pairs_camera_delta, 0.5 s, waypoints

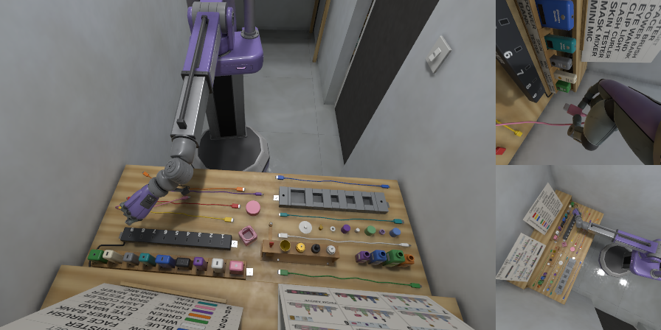R -387 144 786, -81 13 57, -24 81 -53, 0, tips 18 34 104, 18 61 104, 7 32 69, -8 28 64, -17 31 56. Base. Camera 891, -2 -55 -83

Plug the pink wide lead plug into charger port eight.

position x=-14 y=+77 z=+34 rotation rx=-0.2 ry=-3.6 rz=-3.1 grip=+1 thumb thumb_x=+0 thumb_y=+8 thumb_z=-5 index index_x=+2 index_y=-10 index_z=-5 middle middle_x=+0 middle_y=+0 middle_z=+0 ring ring_x=+0 ring_y=+0 ring_z=-1 little little_x=+0 little_y=+0 little_z=+1 | base forward=+0 left=+0 turn_left=+0.0
